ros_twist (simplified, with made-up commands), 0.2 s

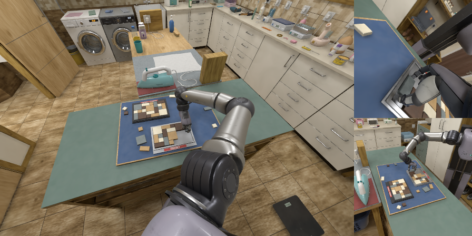R 263 -428 33, 0 0 -100, -72 69 0, 33, tips 13 7 105, 12 67 105, 5 38 53, -8 36 47. Base. Head -57 52. Camera 91 -66 634, 34 -51 -79, -84 -55 0

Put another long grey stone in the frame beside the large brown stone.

twist: {linear: {x: 0.000, y: 0.000, z: 0.000}, angular: {x: 0.00, y: 0.00, z: 0.00}}
gripper: {position: 0.038}
thumb: {thumb_x: 0.000, thumb_y: -0.020, thumb_z: 0.000}
index: {index_x: -0.001, index_y: 0.019, index_z: 0.001}
middle: {middle_x: 0.000, middle_y: 0.000, middle_z: 0.000}
ring: {ring_x: 0.000, ring_y: 0.000, ring_z: 0.000}
cmd_vel: {linear: {x: 0.000, y: 0.000}, angular: {z: 0.00}}
head: {pan: 0.00, tilt: 0.00}
